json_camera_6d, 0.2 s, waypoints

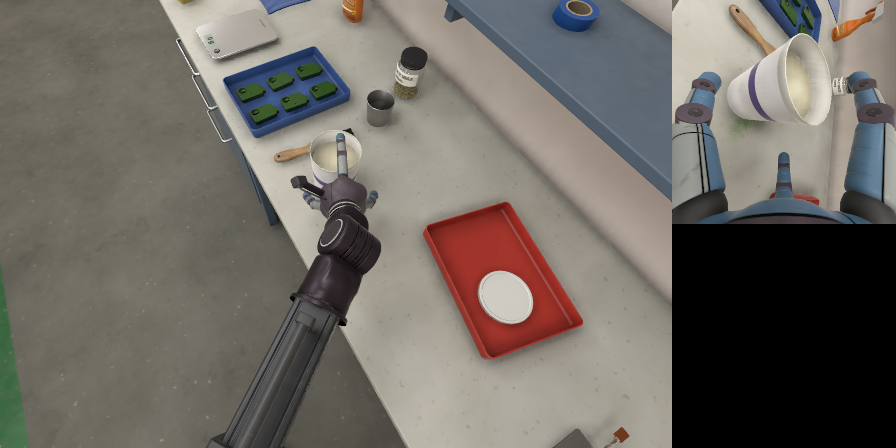R 9 -95 705, -4 -52 86, 86 -45 -23, 142, tips 0 -82 147, 71 41 147, -71 41 146. Camera 1607, 2 -44 -90
{"arm": {"position": [0.009, -0.095, 0.705], "rotation": [-0.502, -0.730, -0.464, 0.864, -0.448, -0.230], "gripper": 0.142, "thumb": [0.000, -0.082, 0.147], "index": [0.071, 0.041, 0.147], "middle": [-0.071, 0.041, 0.146]}}

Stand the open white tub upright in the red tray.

{"arm": {"position": [0.003, -0.098, 0.705], "rotation": [-0.502, -0.728, -0.466, 0.863, -0.450, -0.228], "gripper": 0.142, "thumb": [0.000, -0.082, 0.147], "index": [0.071, 0.041, 0.147], "middle": [-0.071, 0.041, 0.147]}}
